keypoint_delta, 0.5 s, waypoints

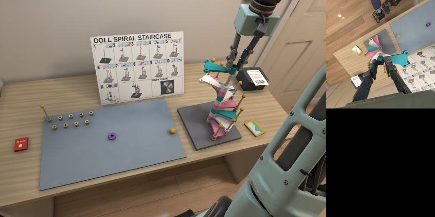R 285 420 558, 0 100 0, -100 0 -6, 25. Base. Camera 770, 8 77 63, 99 -10 0

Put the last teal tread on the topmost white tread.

R502540499494501499504501500
